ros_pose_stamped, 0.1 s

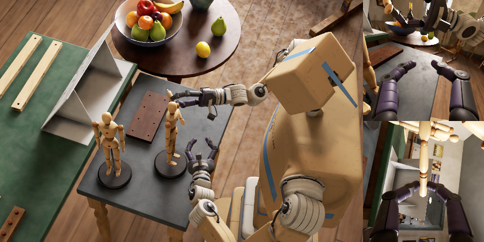R 433 -207 958, 94 32 11, -17 15 97, 10, tips 0 -14 145, 0 12 146. L 321 -114 858, 12 -99 -12, -97 -14 21, 29, tips 0 23 146, 0 -23 147. Base. Camera 292 918 2464, 6 -57 -82, -99 -14 3
right_pose: {position: {x: 0.4333, y: -0.2070, z: 0.9576}, orientation: {x: 0.333, y: 0.578, z: 0.560, w: 0.492}}
right_gripper: {position: 0.0096}
right_thumb: {thumb_x: 0.0000, thumb_y: -0.0138, thumb_z: 0.1449}
right_index: {index_x: 0.0000, index_y: 0.0124, index_z: 0.1458}
left_pose: {position: {x: 0.3207, y: -0.1142, z: 0.8577}, orientation: {x: 0.607, y: -0.435, z: 0.449, w: 0.491}}
left_gripper: {position: 0.0295}
left_thumb: {thumb_x: 0.0000, thumb_y: 0.0235, thumb_z: 0.1459}
left_index: {index_x: 0.0000, index_y: -0.0226, index_z: 0.1466}
base: {forward: 0.0000, left: 0.0000, turn_left: 0.000}

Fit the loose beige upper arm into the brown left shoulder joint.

right_pose: {position: {x: 0.4184, y: -0.1835, z: 0.9738}, orientation: {x: 0.184, y: 0.617, z: 0.505, w: 0.575}}
right_gripper: {position: 0.0000}
right_thumb: {thumb_x: 0.0000, thumb_y: 0.0090, thumb_z: 0.1329}
right_index: {index_x: 0.0000, index_y: -0.0212, index_z: 0.1252}
left_pose: {position: {x: 0.3207, y: -0.1140, z: 0.8578}, orientation: {x: 0.607, y: -0.435, z: 0.449, w: 0.491}}
left_gripper: {position: 0.0297}
left_thumb: {thumb_x: 0.0000, thumb_y: 0.0234, thumb_z: 0.1459}
left_index: {index_x: 0.0000, index_y: -0.0234, index_z: 0.1466}
